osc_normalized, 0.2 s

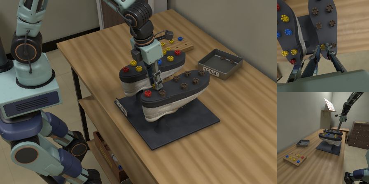R 405 -290 221, 19 4 -98, 19 -98 0, 22. Base. Camera -14 -1314 1044, 26 74 -62, 93 -37 -6

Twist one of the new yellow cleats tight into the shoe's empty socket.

[0.006, 0.002, 0.005, -0.007, 0.129, -0.172, 1.00, 0.000, 0.000, 0.000]
